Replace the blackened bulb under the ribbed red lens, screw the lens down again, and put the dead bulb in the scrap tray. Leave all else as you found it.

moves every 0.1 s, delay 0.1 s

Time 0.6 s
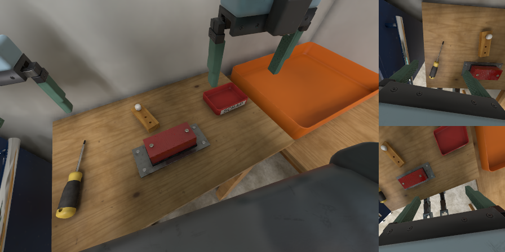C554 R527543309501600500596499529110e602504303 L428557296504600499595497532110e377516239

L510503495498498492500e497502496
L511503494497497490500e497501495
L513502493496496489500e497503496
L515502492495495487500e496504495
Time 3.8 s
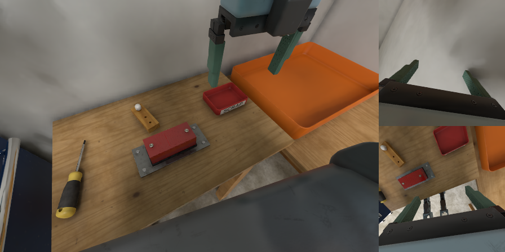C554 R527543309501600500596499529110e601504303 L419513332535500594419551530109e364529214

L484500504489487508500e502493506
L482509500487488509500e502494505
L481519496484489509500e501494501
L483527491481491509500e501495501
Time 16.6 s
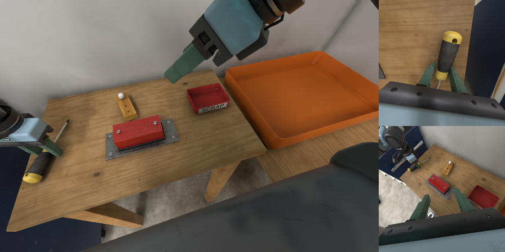C554 R498537308439575526538500592060e606511304 L404599297500600500400500495027e369533230

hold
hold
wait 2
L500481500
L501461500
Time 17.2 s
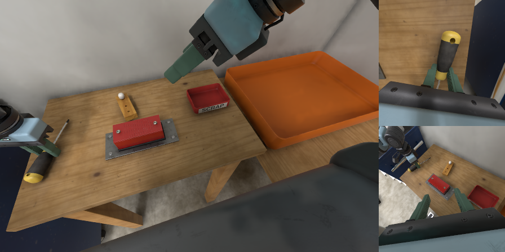C554 R498537308439575526538500592060e607511304 L404596297500600500400500495026e369532230

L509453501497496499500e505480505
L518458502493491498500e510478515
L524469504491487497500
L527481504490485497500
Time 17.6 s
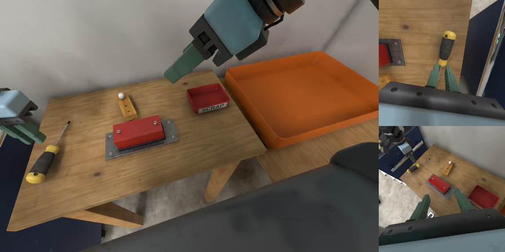C554 R498537308439575526539500592060e606511304 L411579298503600492401502483002e372524235

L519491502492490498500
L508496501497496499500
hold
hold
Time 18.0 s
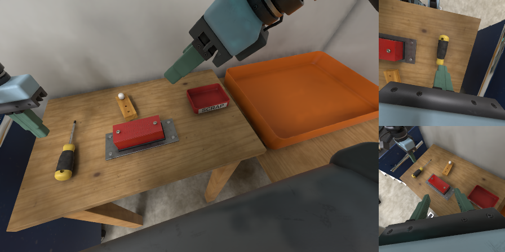C554 R498537308439575526538500592060e606511304 L416576299506599486404502474000e375523239

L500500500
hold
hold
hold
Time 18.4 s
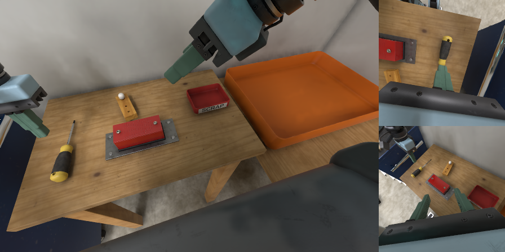C554 R498537308439575526538500592060e606511304 L416576299506599486404503474000e375523239

L500503499504499502540
L501507498508499504540
L501507497508499504540
L501505498507499503540
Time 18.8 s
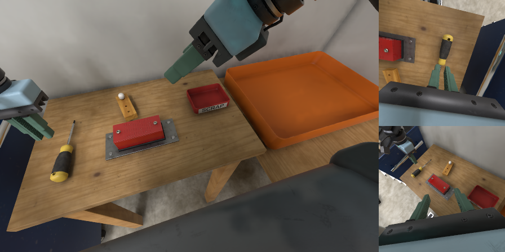C554 R498537308439575526538500592060e606511304 L416578298502600495404501473026e373523237

L501504499505499502534
L500502500503500501500
hold
L500500500
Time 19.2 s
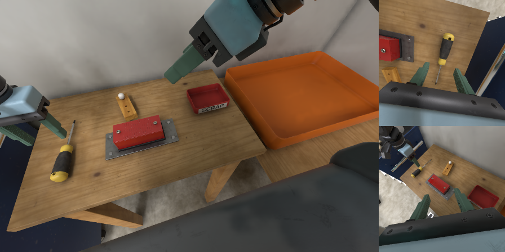C554 R498537308439575526538500592060e606511304 L417579298500600500404500472060e373524235

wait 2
L499517499
L499534498
L499537498e498513501
L499530500e499508501
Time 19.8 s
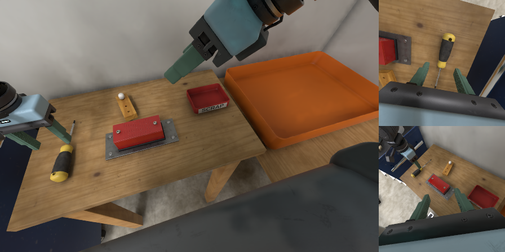C554 R498537308439575526538500592060e607511304 L416589297500600499404500472060e372528235

L500526500
L500524500
L500514500
hold
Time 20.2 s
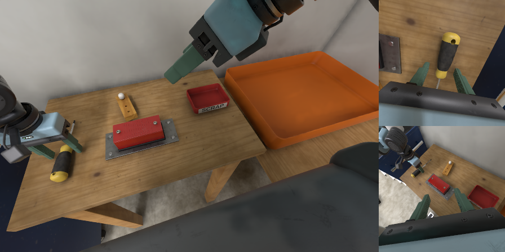C554 R498537308439575526538500592060e606511304 L416600297500600499404500472060e372532236

L500500500
L500500500501500500460
L500500500500500500460
L500500500500500500460
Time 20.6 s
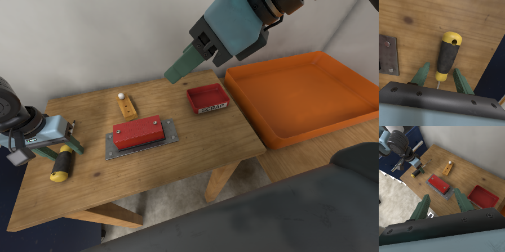C554 R498537308439575526538500592060e606511304 L416600297500600500404500472043e372532236

L500500500500500500460
L500500500500500500471
hold
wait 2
L500481500
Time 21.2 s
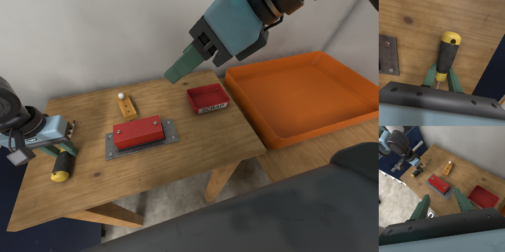C554 R498537308439575526538500592060e606511304 L416600297500600500404500472027e372532236

L501463500
L507454501497496498500e505480503
L515457502493492497500e510479512
L522466504491489496500e513484518
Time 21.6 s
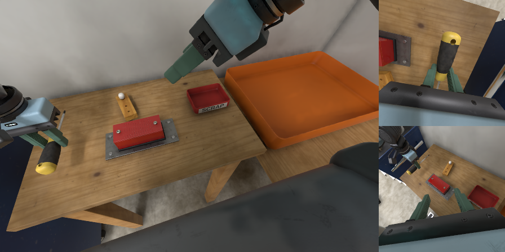C554 R498537308439575526538500592060e607511304 L419582298503600495406501467027e374525238

L525478505490487495500e514490520
L527485505489486494500e515494521
L527486505489486494500e515495520
L527487505490487494500e514497518
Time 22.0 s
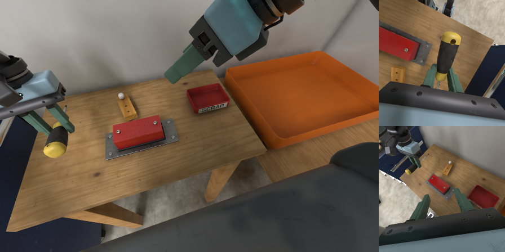C554 R498537308439575526539500592060e606511304 L431574300514597481415502448027e380521246

L527488505490487493500e513498516
L527488505490486493500
L528487506491486492500
L528487506492486491500
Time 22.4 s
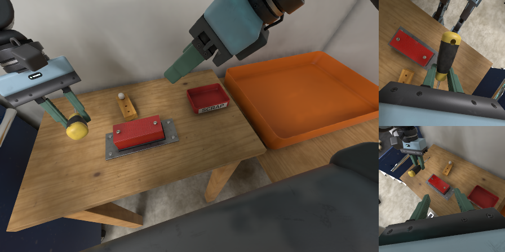C554 R498537308439575526539500592060e606511304 L443569302529591471428502431027e386521253

R497500499 L528487506492487491500
R482500494 L528487506493487490500e507501508
R467500490 L528487507493486490500e506499506
R464500489 L527486507493486490500
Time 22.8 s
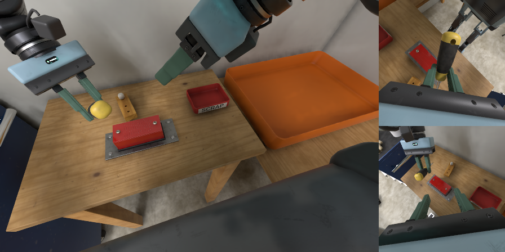C554 R491537306439575526539500592060e598508306 L455563305548582469444502417027e389521256

R470500490 L527487507493486490500
R481500494 L525488507494488491500
R490500496499500501500 L521489506495490492500
L513493503497494495500
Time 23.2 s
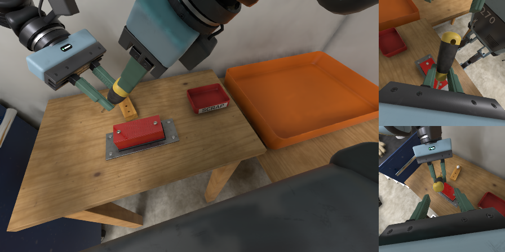C554 R481537303439575526539500592060e589505309 L467557308565571473461500408027e390524259

R498500499
R499499500
L500500500500500500500
hold
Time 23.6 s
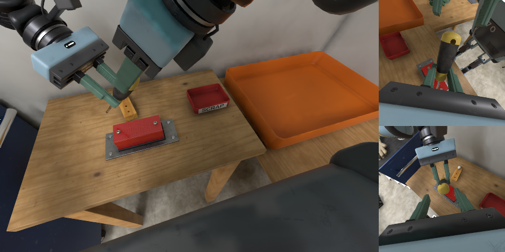C554 R481537303438575525539500592060e588505309 L467557308565571473461500408027e390524259

hold
R497505503505496499500
R493509505509492498500
R489513507508492498500
R487515508506494499500
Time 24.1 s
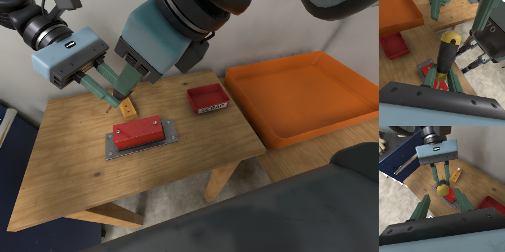C554 R479540304438574527531492595060e586507310 L467557308565571473461500408027e390524259

R486517507504497499500e488504505
R485517506e485504505
R484517506e486506506
R486516506e487506505
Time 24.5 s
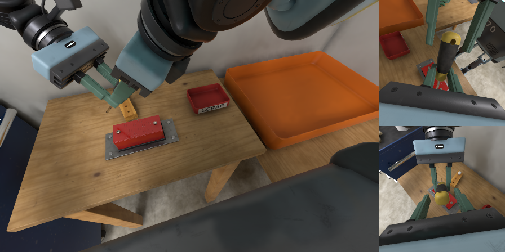C554 R473547307438573528527487595060e580509313 L467557308565571473461500408027e390524259

R492510504
R497503502
L500500500
R501500499500500500460
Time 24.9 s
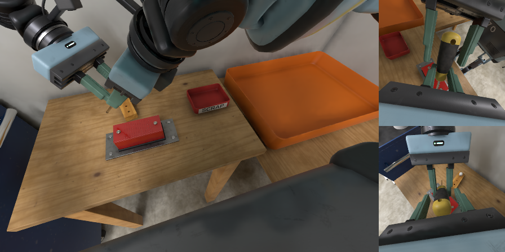C554 R469551309438573528528487595060e578510314 L467557308565571473461500408027e390524259

R501500500500500500460
R500500500500500500460
R500500500500500500460
R500500500500500500468
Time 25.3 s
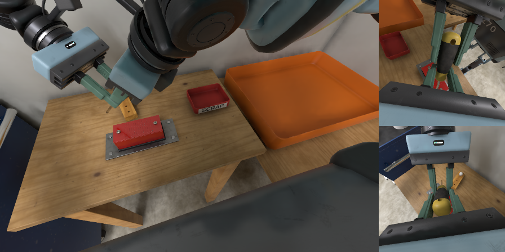C554 R470551309438573528528487595032e578510314 L467557309565571473461500408027e390524259

hold
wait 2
L500500500500500500535
hold
hold
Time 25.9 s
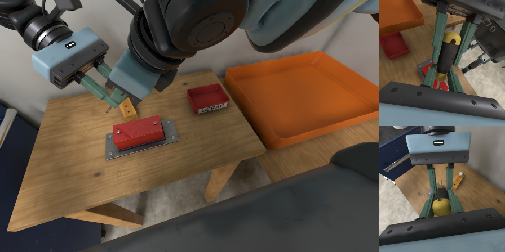C554 R470551309438573528528487595032e578511314 L467557309565571473461500408042e390524259

hold
hold
hold
L494493502
